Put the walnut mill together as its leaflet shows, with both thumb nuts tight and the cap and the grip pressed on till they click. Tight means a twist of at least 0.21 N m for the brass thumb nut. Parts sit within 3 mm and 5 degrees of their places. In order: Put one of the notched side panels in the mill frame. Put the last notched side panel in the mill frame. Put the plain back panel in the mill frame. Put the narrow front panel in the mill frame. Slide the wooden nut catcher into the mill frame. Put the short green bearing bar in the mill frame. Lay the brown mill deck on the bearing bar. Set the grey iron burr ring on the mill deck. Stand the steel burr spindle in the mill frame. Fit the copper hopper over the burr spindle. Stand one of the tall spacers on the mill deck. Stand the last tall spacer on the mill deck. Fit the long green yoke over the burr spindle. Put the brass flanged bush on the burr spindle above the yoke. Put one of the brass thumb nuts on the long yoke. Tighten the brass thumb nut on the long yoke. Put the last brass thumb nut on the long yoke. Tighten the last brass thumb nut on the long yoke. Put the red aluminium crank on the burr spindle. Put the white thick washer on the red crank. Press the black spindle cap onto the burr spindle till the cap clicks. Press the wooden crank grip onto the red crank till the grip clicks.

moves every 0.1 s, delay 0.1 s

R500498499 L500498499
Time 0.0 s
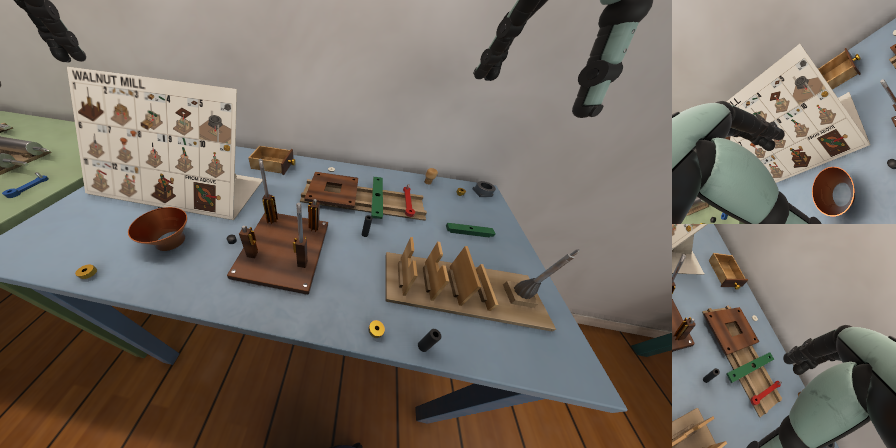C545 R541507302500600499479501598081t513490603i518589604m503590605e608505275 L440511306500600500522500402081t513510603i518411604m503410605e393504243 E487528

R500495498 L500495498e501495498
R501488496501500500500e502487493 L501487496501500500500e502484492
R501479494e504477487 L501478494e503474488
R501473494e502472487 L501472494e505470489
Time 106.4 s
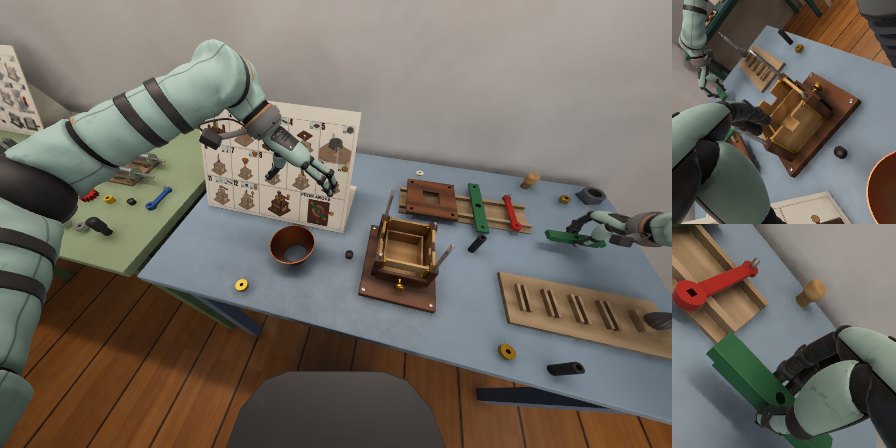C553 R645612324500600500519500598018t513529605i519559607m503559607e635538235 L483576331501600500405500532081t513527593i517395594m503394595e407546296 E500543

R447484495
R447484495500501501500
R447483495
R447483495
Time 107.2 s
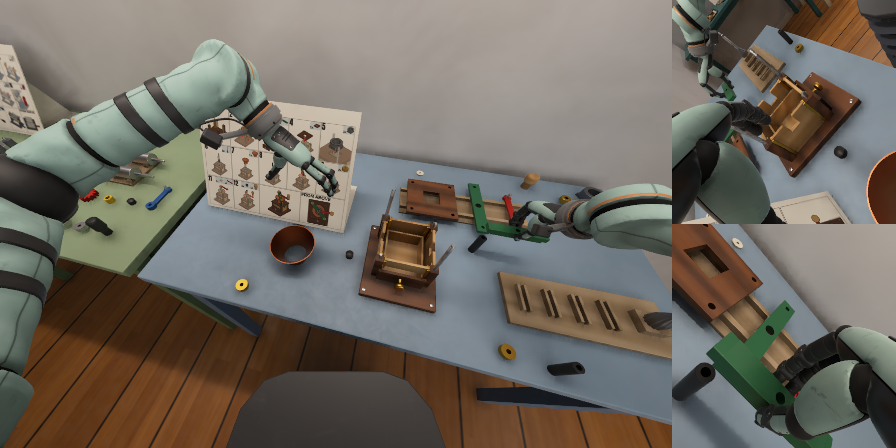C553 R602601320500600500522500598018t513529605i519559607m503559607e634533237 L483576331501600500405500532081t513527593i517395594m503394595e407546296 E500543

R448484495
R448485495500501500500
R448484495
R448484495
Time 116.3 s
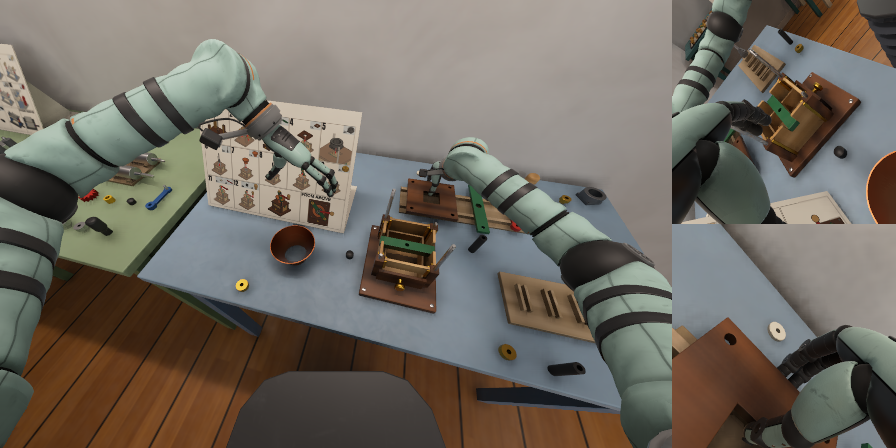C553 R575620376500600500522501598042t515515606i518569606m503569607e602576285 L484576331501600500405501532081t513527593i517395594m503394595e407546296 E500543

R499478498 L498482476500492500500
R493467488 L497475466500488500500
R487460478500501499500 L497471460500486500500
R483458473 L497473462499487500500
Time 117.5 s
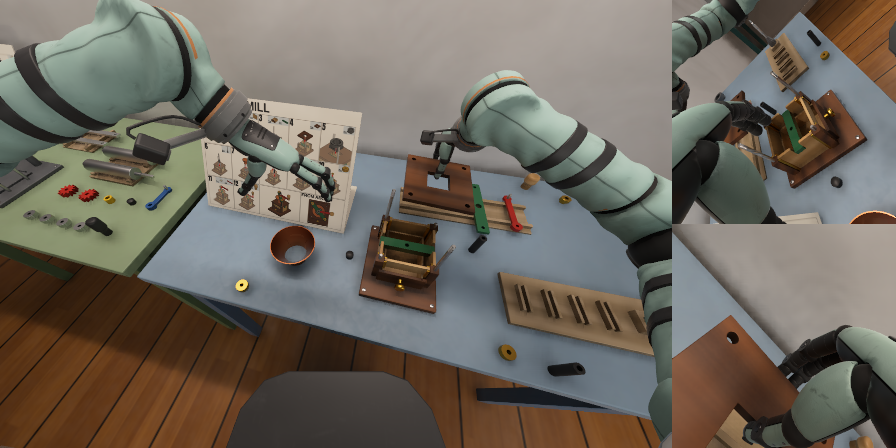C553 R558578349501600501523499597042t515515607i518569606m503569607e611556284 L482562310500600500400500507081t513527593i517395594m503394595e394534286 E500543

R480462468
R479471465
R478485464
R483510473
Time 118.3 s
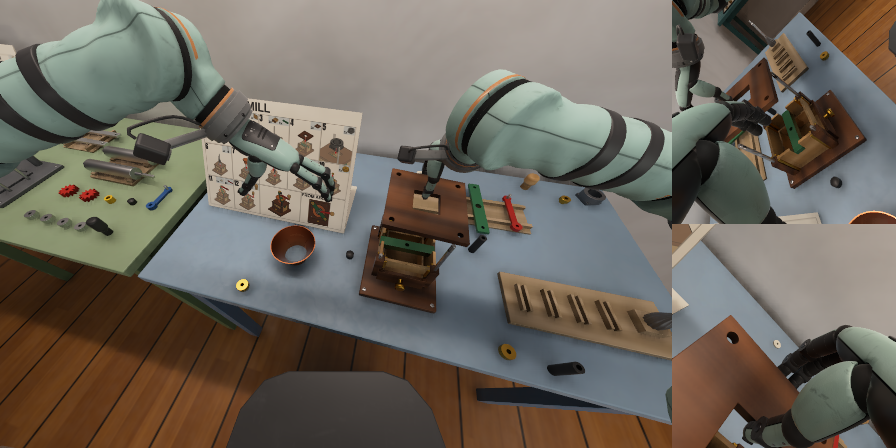C553 R545573328501600500524500597042t515515607i518569606m503569607e610544287 L482562310500600500400500507081t513527593i517395594m503394595e394534286 E500543

hold
hold
hold
hold
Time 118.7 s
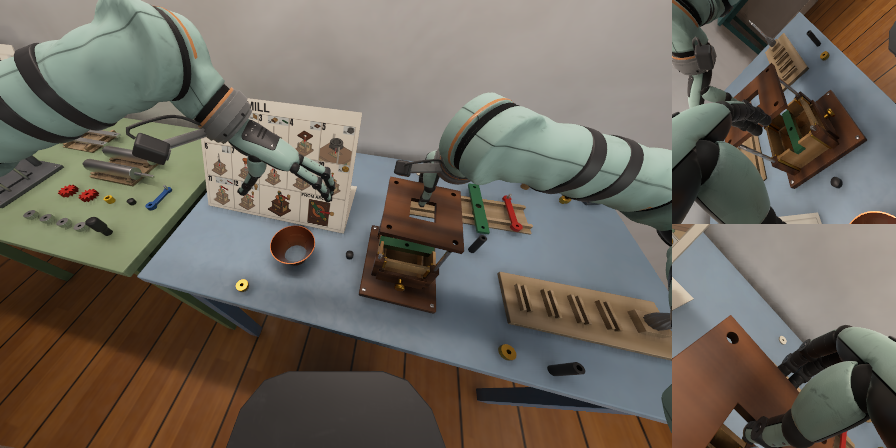C553 R545577328500600500524500597042t515515607i518569606m503569607e610547286 L482562310500600500400500507081t513527593i517395594m503394595e394534286 E500543

hold
hold
L501498498
hold
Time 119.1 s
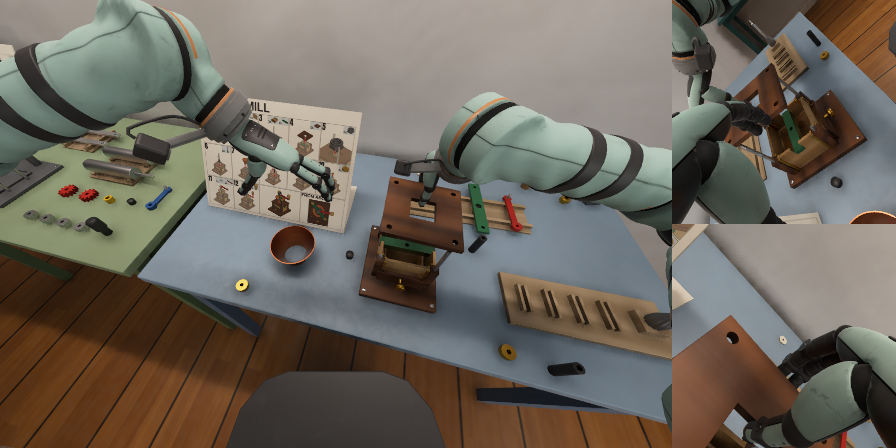C553 R545577328500600500524500597042t515515607i518569606m503569607e610547286 L482562310500600500400500507081t513527593i517395594m503394595e394534286 E500543

hold
L500499499
hold
R499499499499500499500
R499501498497499497500
R499502498496499497500
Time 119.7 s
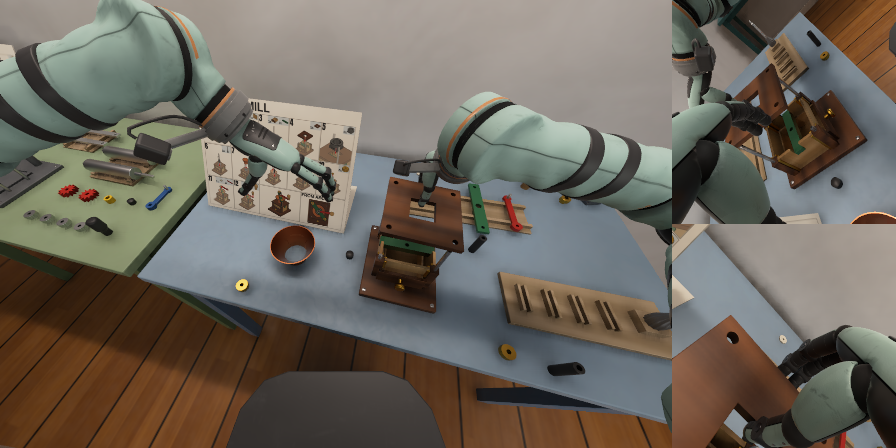C553 R544577328502600499524501597042t515515607i518569606m503569607e610546286 L482562310500600500400500507081t513527593i517395594m503394595e394534286 E500543

R499503499
R500504499499499499500
R501504499
R500503499500500500500
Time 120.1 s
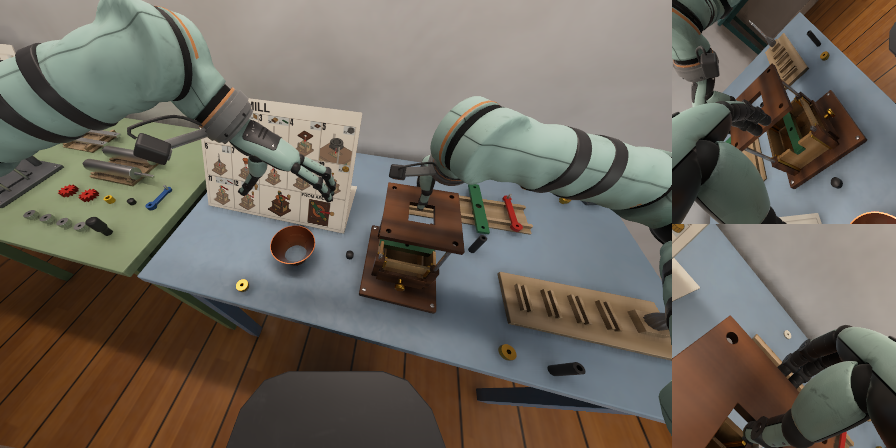C553 R545580327504600495523504597042t515515607i518569606m503569607e609547287 L482562310500600500400500507081t513527593i517395594m503394595e395534286 E500543

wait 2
R500498498
hold
R500503499
R500512499
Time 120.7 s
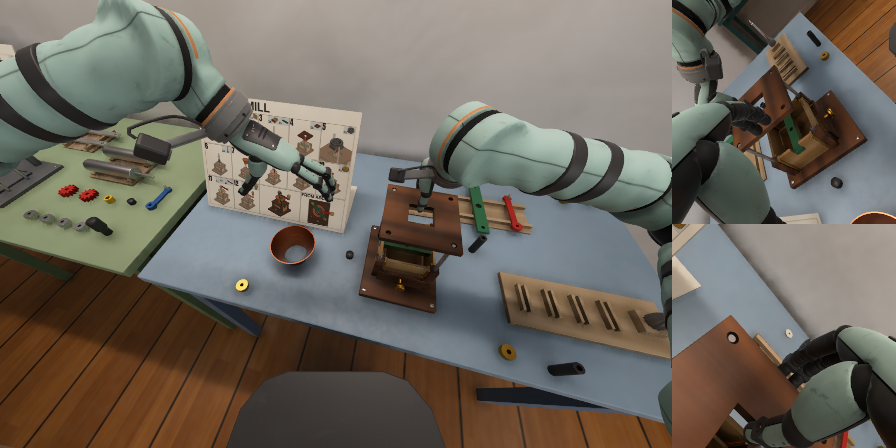C553 R545580327504600496523503597042t515515607i518569606m503569607e609548287 L482562310500600500400500507081t513527593i517395594m503394595e395534286 E500543

R500520498
R500523498
R500523498e499525497
R500523498e499525496
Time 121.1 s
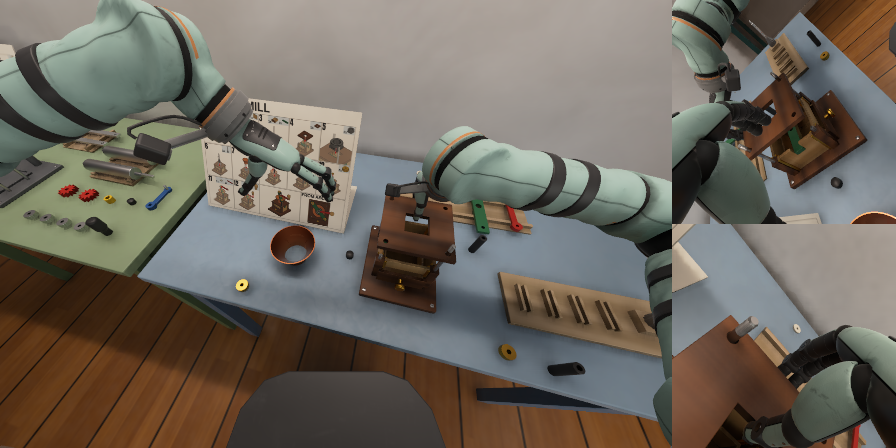C553 R545589327504600495523504597042t515515607i518569606m503569607e609554286 L482562310500600500400500507081t513527593i517395594m503394595e394534286 E500543

R499520499
R499515499
R500511498
R500509498
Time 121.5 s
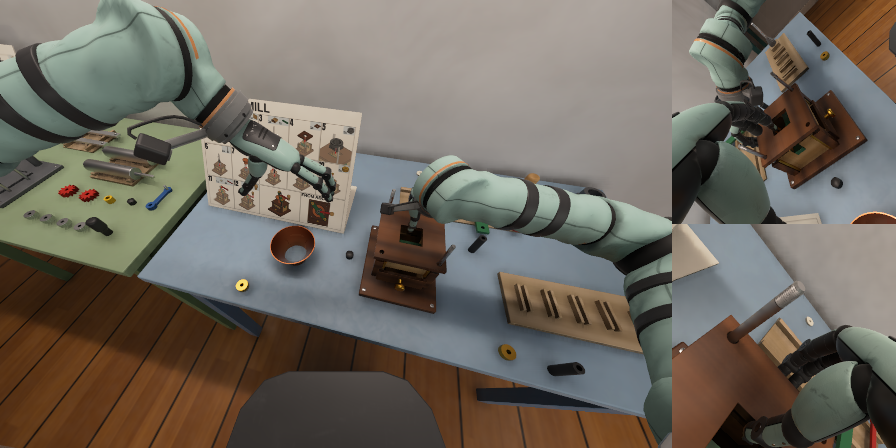C553 R544599327505600495523503597042t515515607i518569606m503569607e609562285 L482562310500600500400500507081t513527593i517395594m503394595e394534286 E500543

R500506499
hold
hold
hold
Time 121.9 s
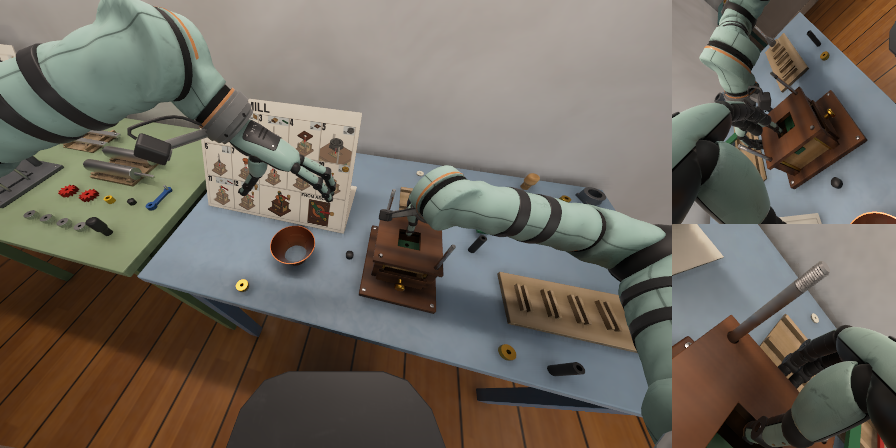C553 R545602327504600496523503597042t515516607i518570606m503570607e609564284 L482562310500600500400500507081t513527593i517395594m503394595e394534286 E500543

R500499499t499503499i500496500m500496500
Rt500501500i500500501m500499500
Rt500499500i500501500m500501500
Rt500499500i500502500m500502500
Rt498487498i500505499m501496498
Rt498496499i500499499m501492497
Rt499507499i499492500m501489497
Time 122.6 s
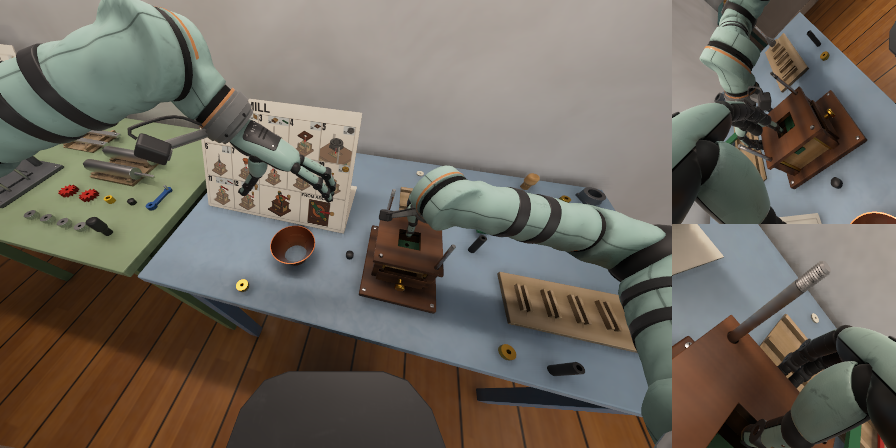C553 R545602327504600495523503597047t514512606i518572606m503571607e609564284 L482562310500600500400500507081t513527593i517395594m503394595e394534286 E500543

Rt500515499i499489500m500490498
Rt500495499i500504500m500507500
Ri500507499m500509499
Rt499489498i500508499m500510499
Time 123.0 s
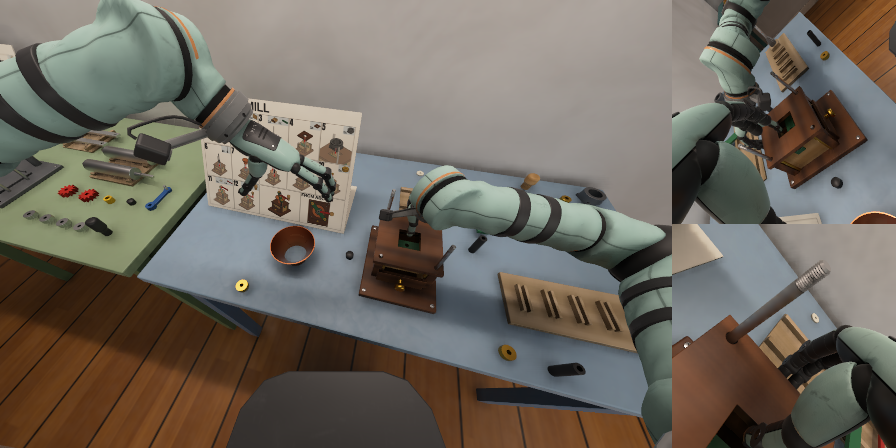C553 R545602327504600495523504597044t513512605i517569606m503568606e609564284 L482562310500600500400500507081t513527593i517395594m503394595e394534286 E500543

Rt500495499i500504499m500504499
Rt500499500i500501500m500499500
R500493499t500495500i500504500m500503500 L493500500500497500500
R500483499t500494500i500506500m500505500 L480501500500493500500
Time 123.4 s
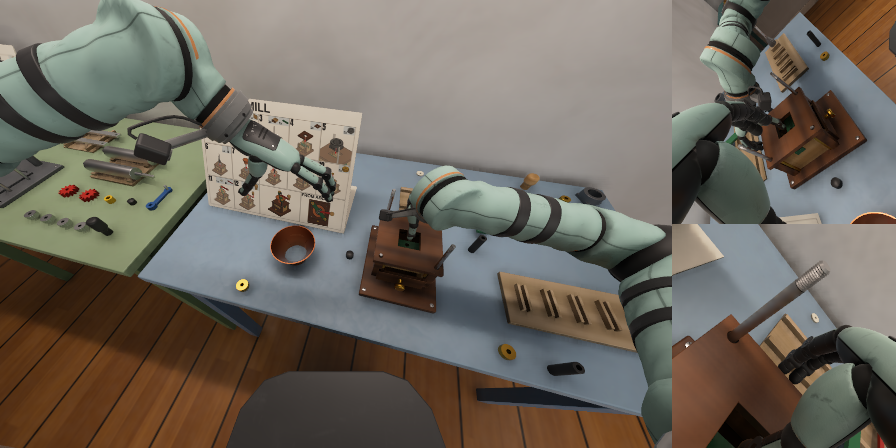C553 R545602327504600495523503597060t513503604i517576605m504576605e609564284 L482562310500600500400500507081t513527593i517395594m503394595e395534287 E500543

R507476502t500494500m500506500 L466501500500490500500
R518474508501500501500 L457501501500488500500
R531480515 L454502501500486500500
R541494520 L454503501500486501500
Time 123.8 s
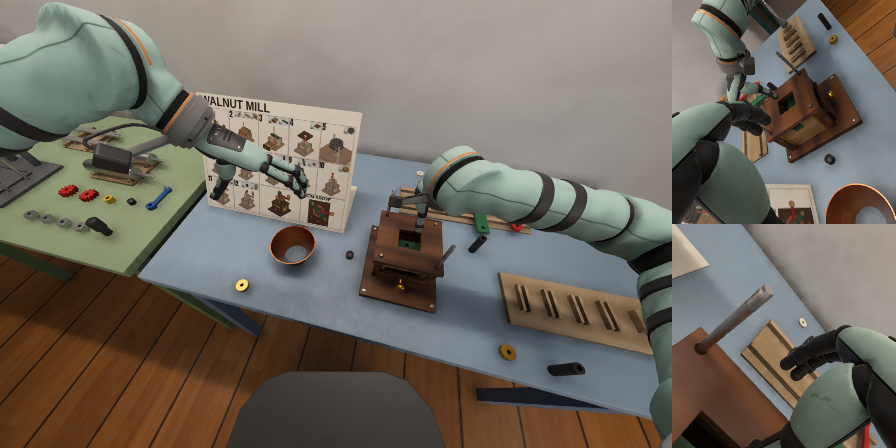C553 R549593329504600496523503597072t513497604i518581605m503581605e612559283 L469563311500600500400500492081t513527593i517395594m503394595e384534276 E500543

R546503522501500500500e519509476 L455503502500486501500
R547505523e517510477 L454503503500486501500
R546505522501500501500 L453503502500486501500
R546505522 L453503502500486500500
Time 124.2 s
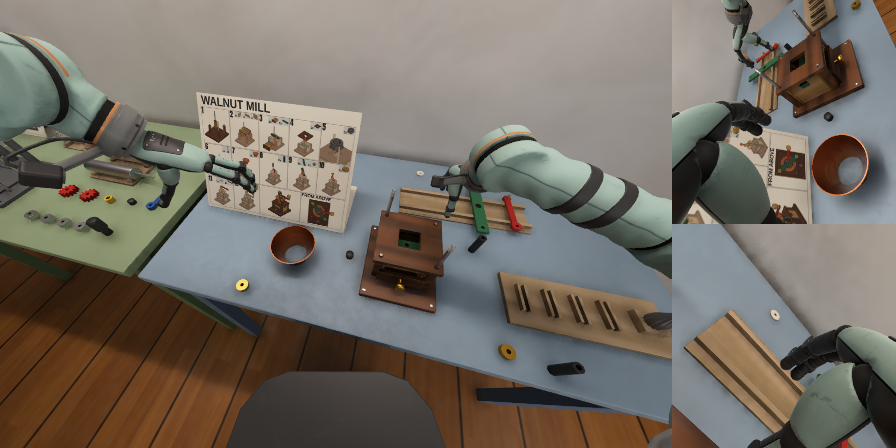C553 R565593338503600496523503597072t513497604i518582605m504582605e620560273 L451565312500600500404500474081t513527593i517395594m503394595e374531257 E500543

R544508521502500500500 L457502501499487500500
R541514519 L464502501499488501500
R531519515 L475501501500492501500
R517521508501500500500 L489500500
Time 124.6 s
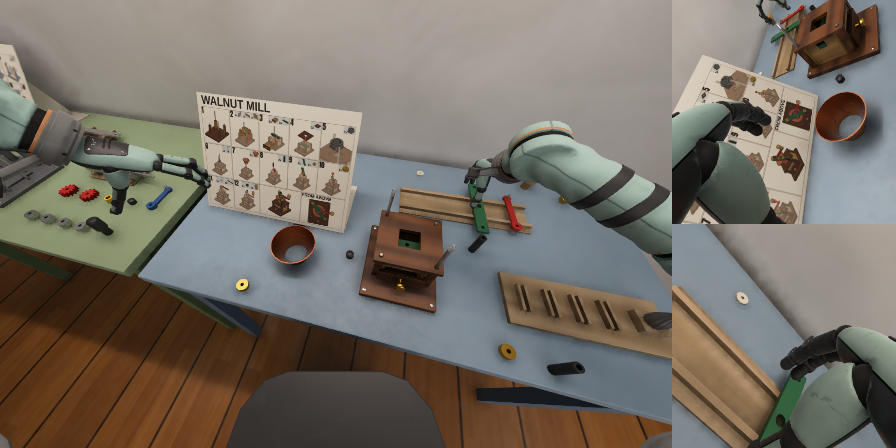C553 R587598349502600497522502598072t513497604i517582605m504582605e625561267 L430566313501600500412500452081t513527593i517395594m503394595e371525242 E500543

R506516502 L498499499
R501507499
hold
R499499499 L500498498500499500500
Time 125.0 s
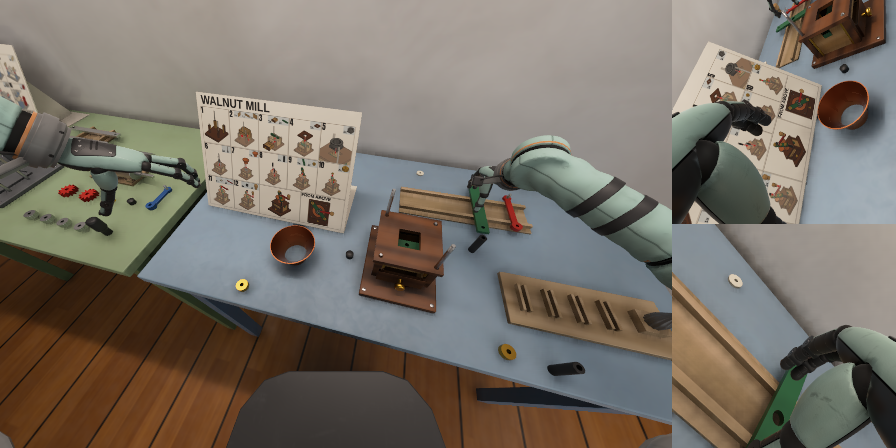C553 R591604351501600498522501598072t513497604i517582605m504582605e625565265 L427567313500600500413500450081t513527593i517395594m503394595e371524239 E500543

hold
hold
B500497500
L500499499 B500489500
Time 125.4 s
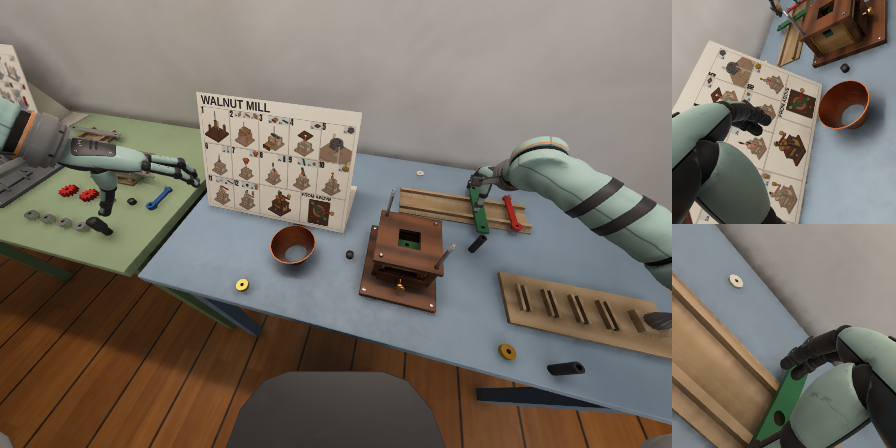C553 R591605351502600498522501598072t513497604i517582605m504582605e625565265 L427567313500600500414500449081t513527593i517395594m503394595e371523239 E500543

B500478501
B500467501
B500457501
B500449501
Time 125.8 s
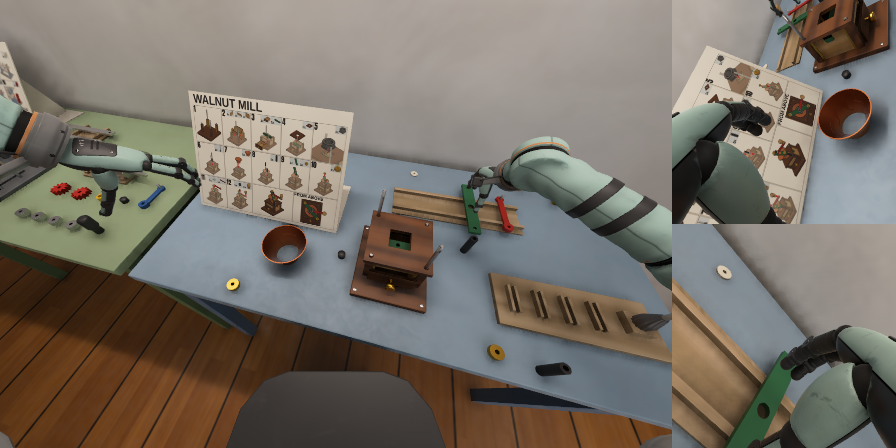C553 R592604351502600498522501598072t513497604i517582605m504582605e627565265 L428567313501600500414500449081t513527593i517395594m503394595e373524240 E500543

B500443501
B500438502
B500436502
B500436501
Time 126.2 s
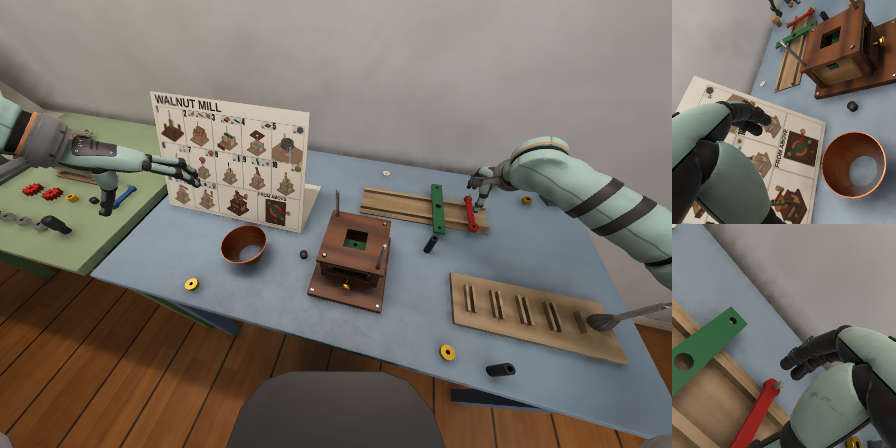C553 R592605351502600498522501598072t513497604i517582605m504582605e625565265 L427567313500600500414500449081t513527593i517395594m503394595e372523240 E500543

B499438501
B499443501
B500450501
B500458501
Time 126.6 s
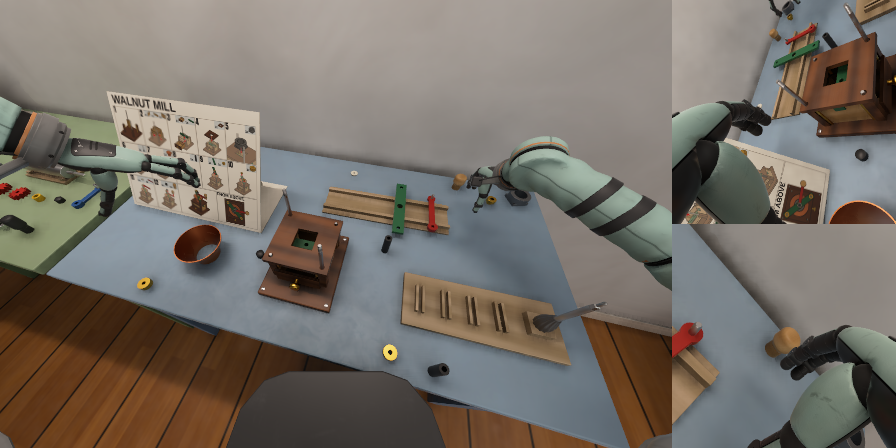C553 R591605351501600498522501598072t513497604i517582605m504582605e624565265 L427566313500600500414500449081t513527593i517395594m503394595e370523239 E500543

B500467501
B500479501
B500490500
hold
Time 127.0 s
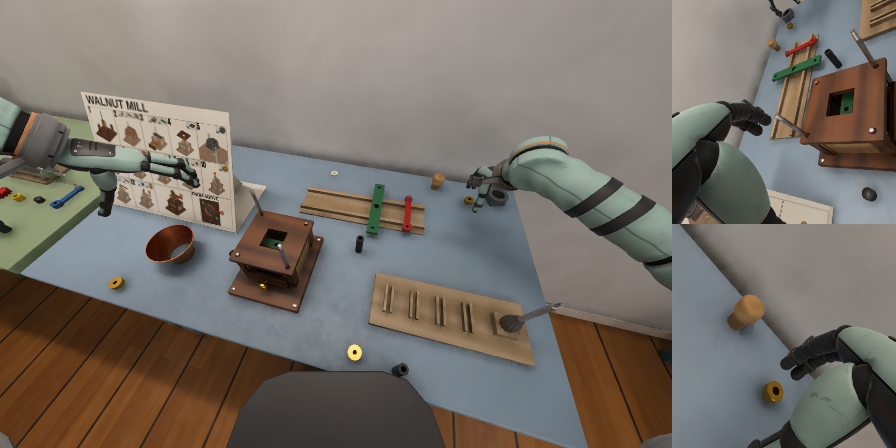C553 R590605351501600498522501598072t513497604i517582605m504582605e623565265 L426566313500600500414499449081t513527593i517395594m503394595e369523239 E500543

hold
hold
hold
hold
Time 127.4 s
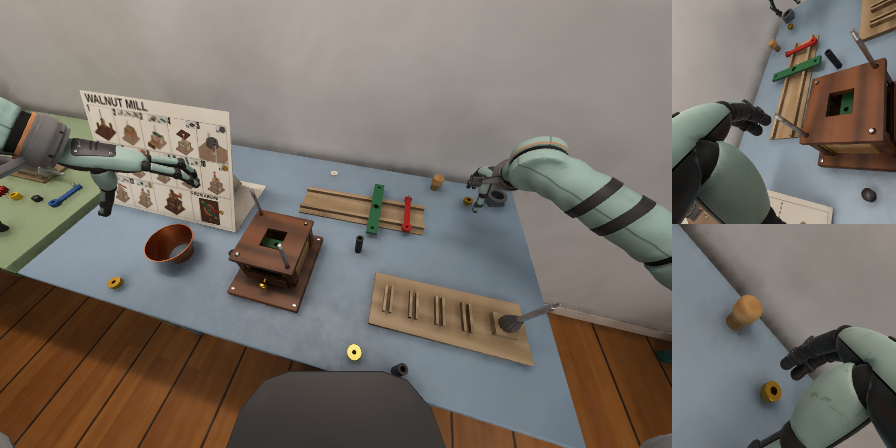C553 R591604351502600498522501598072t513497604i517582605m504582605e625565265 L427567313500600500414500449081t513527593i517395594m503394595e372523239 E500543

R513502505
R525506512
R534509517501499501500
R541511521
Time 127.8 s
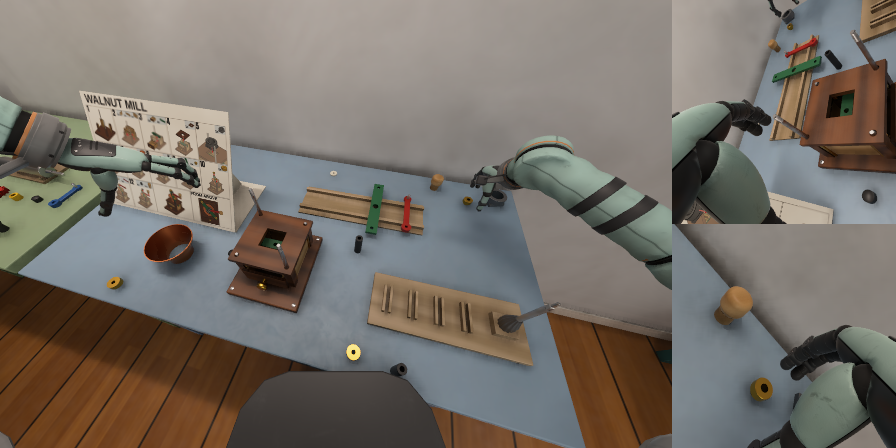C553 R597606354501600498522502598072t513497604i517582605m504582605e624565265 L427567313500600500414500449081t513527593i517395594m503394595e371523240 E500543

R545511522
R544511521501500500500
R538509518502500500500
R529507514
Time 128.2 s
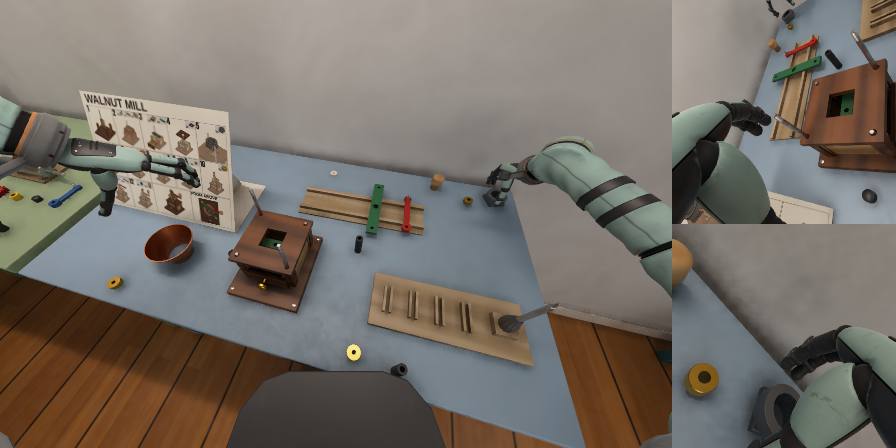C553 R615612364500600498521502598072t513497604i517582605m504582605e622567268 L427567313500600500414500449081t513527593i517395594m503394595e371523239 E500543

R516503507
R505499502
hold
hold
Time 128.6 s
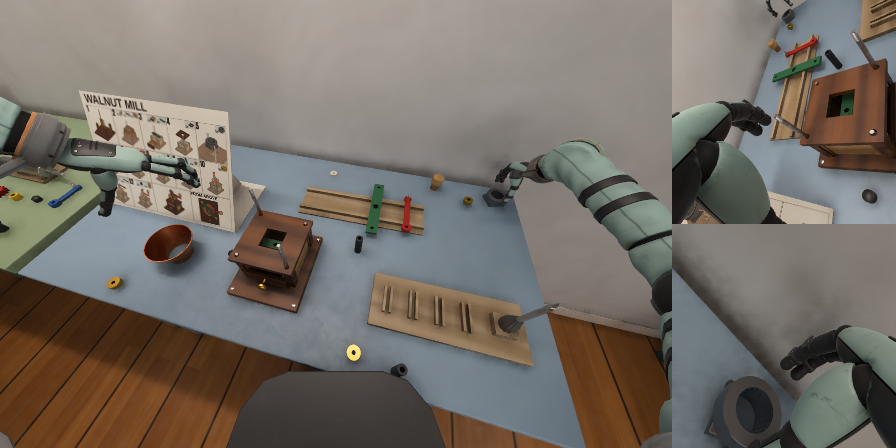C553 R623614368499600500521500598072t513497604i517582605m504582605e619568271 L427567313500600500414500449081t513527593i517395594m503394595e371523239 E500543

hold
hold
hold
R501498499
hold
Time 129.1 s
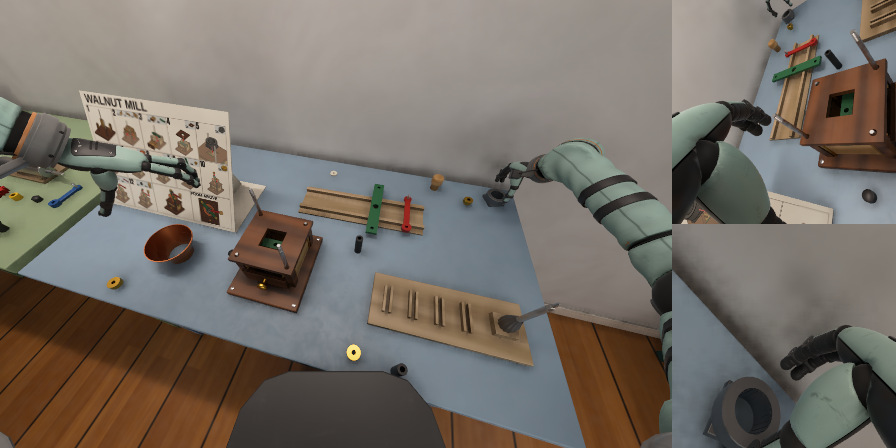C553 R623614368500600500521500598072t513497604i517582605m504582605e619568271 L427567313500600500414500449081t513527593i517395594m503394595e371523239 E500543

hold
hold
R498505498500499500500
R497511498
R498514498
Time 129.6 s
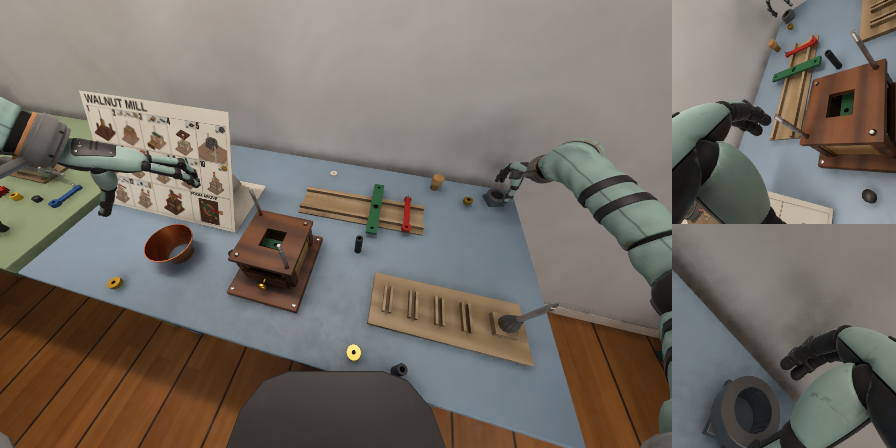C553 R623615368500600500521500598072t513497604i517582605m504582605e619569271 L427567313500600500414500449081t513527593i517395594m503394595e371523239 E500543

R498513498
R499507499
R500501499
hold
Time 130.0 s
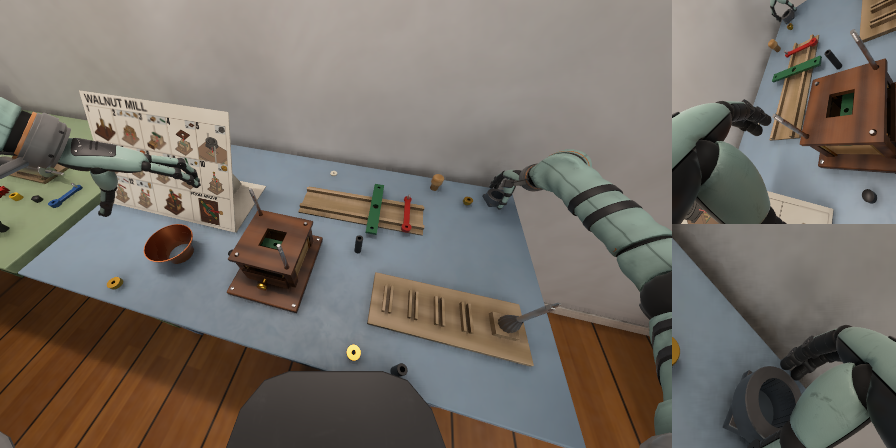C553 R623621368500600500520500598072t513497604i517582605m504582605e618571271 L427567313500600500414500449081t513527593i517395594m503394595e371523239 E500543

hold
Rt502511500i500490501m500491500
Rt502516501i501490501
Rt502516501i501490501
Rt502513500i500490500m500493501
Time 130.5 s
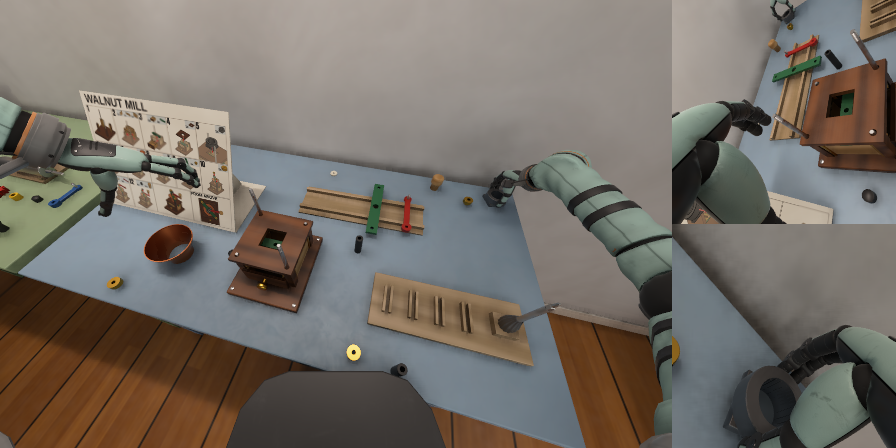C553 R623621368500600500520500598054t514507605i518573606m504574605e618571271 L427567313500600500414500449081t513527593i517395594m503394595e371523239 E500543

Rt501511499i500490500m500493501
R500499499t501512499m500493501
Rm500492500
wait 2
R499488498
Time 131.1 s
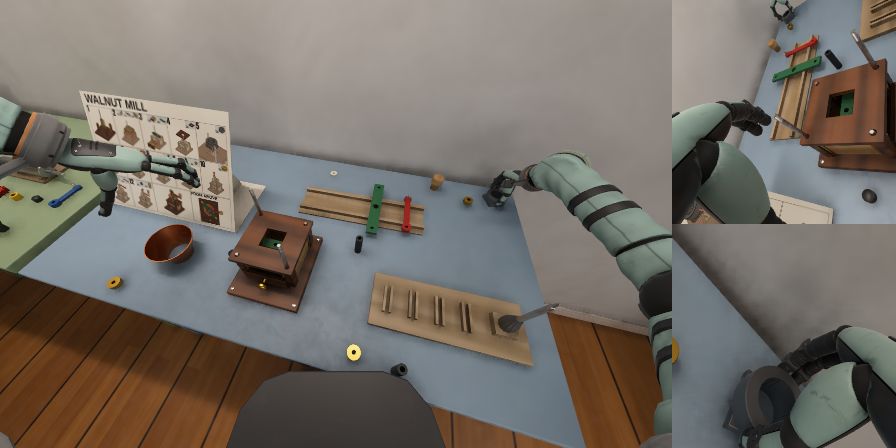C553 R623621368500600500520500598047t515510605i518571606m504569606e618571271 L427567313500600500414500449081t513527593i517395594m503394595e371523239 E500543

R495478497500499500500
R480476492500495500500
R462479486500491500500
R453483483500489500500
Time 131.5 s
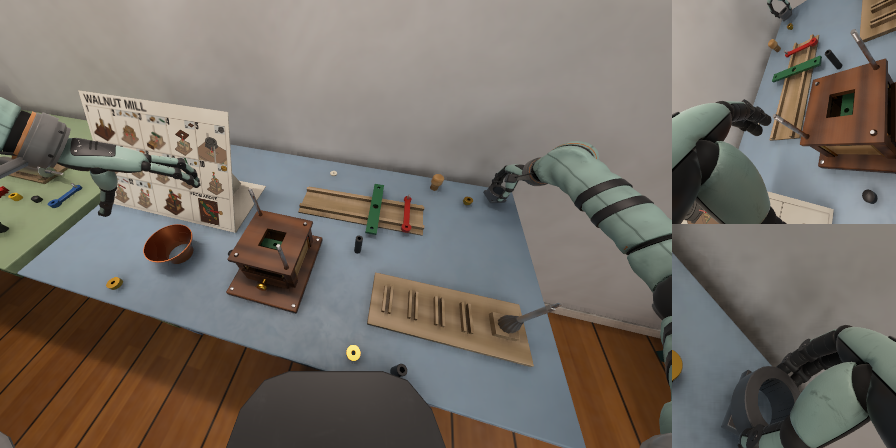C553 R618615366500600500517500599047t515510605i518571606m503569607e620569269 L427567313500600500414500449081t513527593i517395594m503394595e371523239 E500543

R450486483500488500500
R449488483499488501500
R449488482499488501500
R448488482500488501500
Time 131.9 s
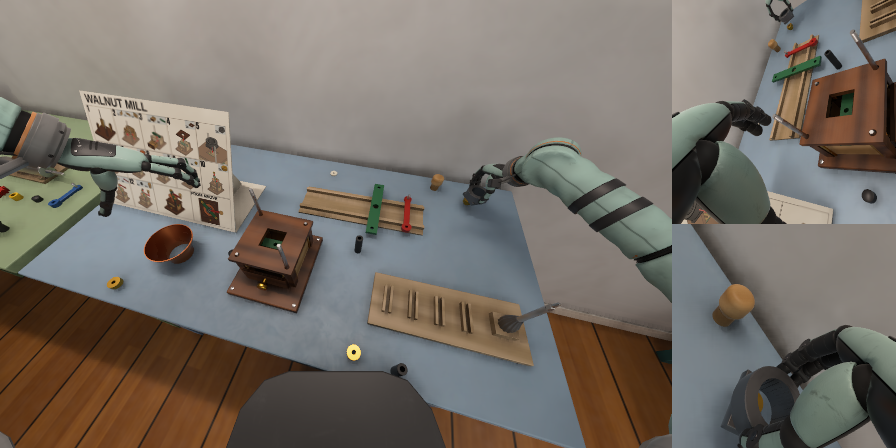C553 R597609359500600500500500600047t515510605i518570606m503569607e623568266 L427567313500600500414500449081t513527593i517395594m503394595e371523239 E500543

R448488482500488501500
R448487482499488500500
R448487482499488500500
R449488483500488501500
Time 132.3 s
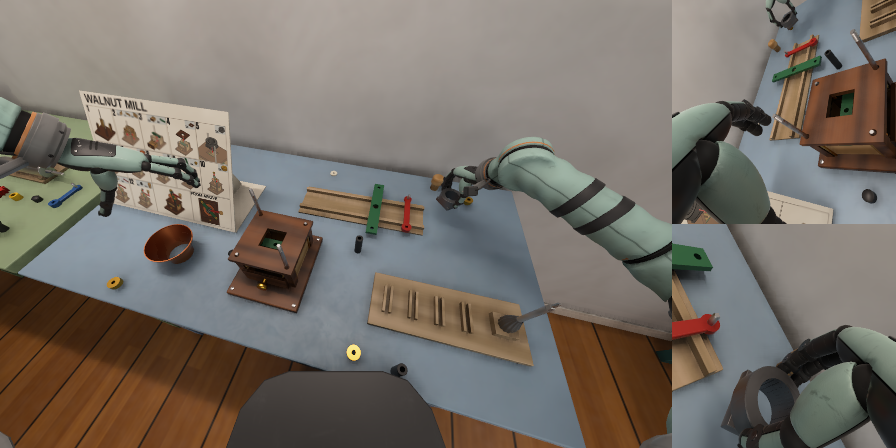C553 R575605352501600500482500598047t515510605i518570606m503569607e621568268 L427567313500600500414500449081t513527593i517395594m503394595e371523239 E500543

R449488483500487501500
R449488482500487501500
R449488482500488501500
R449487482500488500500
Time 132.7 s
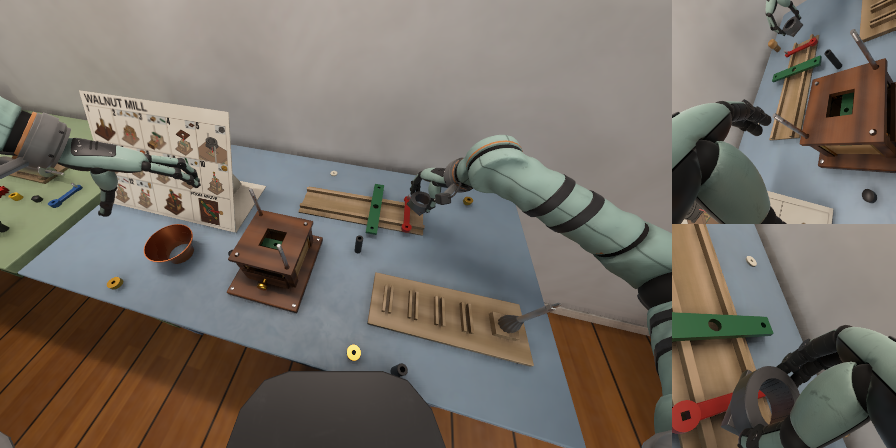C553 R552601344500600500464500593047t515510605i518570606m503569607e616569275 L427567313500600500414500449081t513527593i517395594m503394595e371523239 E500543

R449487483499488500500
R449488483499488501500
R450488482500488501500
R450487482500488500500
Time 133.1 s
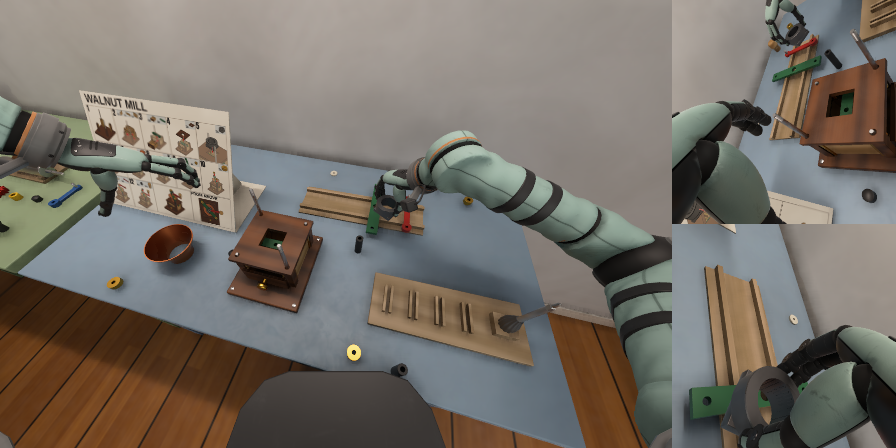C553 R530596337500600499448501585047t515510605i518570606m503569607e606569285 L427567313500600500414500449081t513527593i517395594m503394595e371523239 E500543

R450487482500488500500
R450488482500489501500
R450488482500489501500e461500518
R451488482500488501500
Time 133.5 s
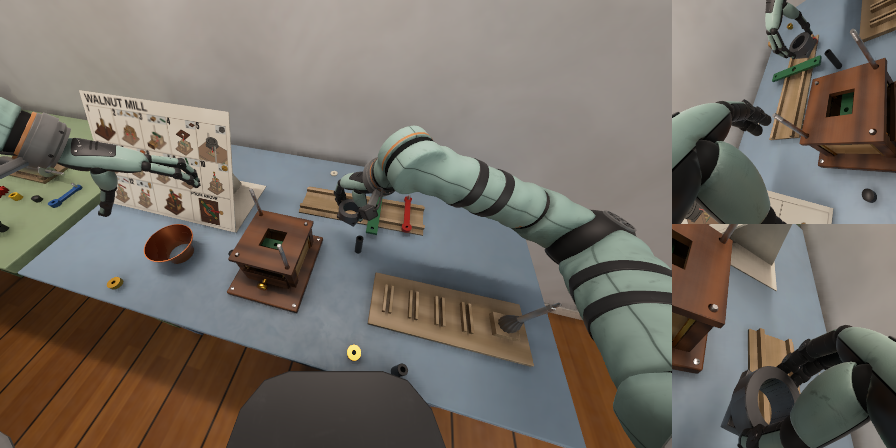C553 R507592330501600500433501575047t515510605i518570606m503569607e592567295 L427567313500600500414500449081t513527593i517395594m503394595e371523239 E500543

R451488483500488501500
R451488482500488501500
R451489482500488501500
R454496484500489500500
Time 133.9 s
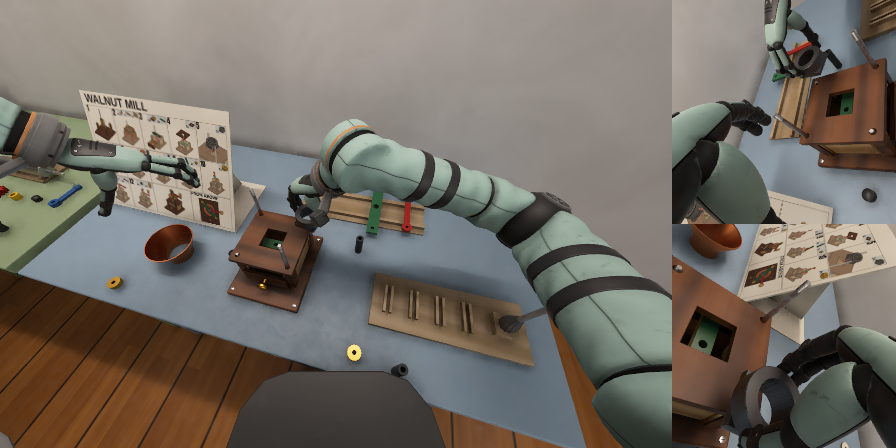C553 R485588322501600499421501561047t515510605i518570606m503569607e573565301 L427567313500600500414500449081t513527593i517395594m503394595e372523239 E500543

R460504486501491500500
R476513490501494501500e479515496
R492517496
R500511499
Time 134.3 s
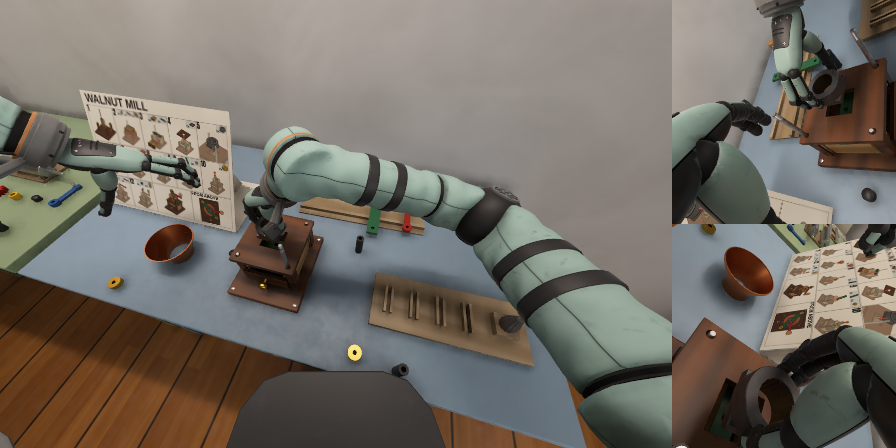C553 R468590317502600500413502550047t515510605i518570606m503569607e559566302 L427567313500600500414500449081t513527593i517395594m503394595e372523239 E500543

R502502499500500501500
hold
R501498499
hold
